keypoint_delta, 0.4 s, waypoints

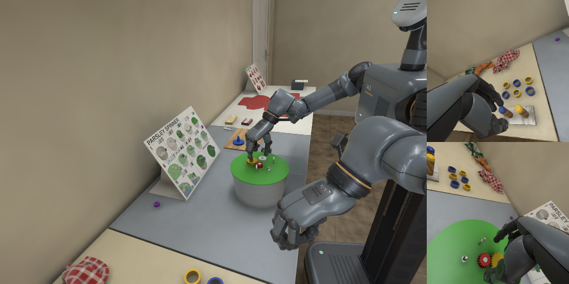R 138 476 766, 1 100 1, -94 1 -34, 34, tips 17 12 124, 27 82 126, 6 44 83, -13 41 66. L 131 373 301, 1 100 1, 99 -1 12, 23, tips 16 -27 124, 25 -67 125, 6 -67 125, -13 -40 66. Base. Camera 662, -4 47 88, 100 7 0

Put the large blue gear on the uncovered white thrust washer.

R500500500558499521442501479t500474497i503524497m500561541r500500499 L500500500t500500500i500500500m500500500r500500499 B500500500
